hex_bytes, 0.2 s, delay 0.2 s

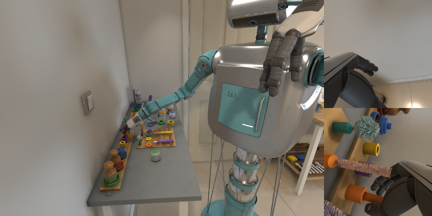R -253 500 921, -65 64 41, -56 -3 -83, 26, tips 15 26 124, 24 67 126, 7 67 126. L 220 78 305, 0 100 0, 82 0 57, 96, tips 15 12 123, 21 -106 124, 4 -106 125. Base. Camera 570, -2 37 93, 100 5 0

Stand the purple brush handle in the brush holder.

7AC80172B7F880E7F3B5C8057E380080081780080081A7FF800800800800800800000800800800800800800800800800800800800
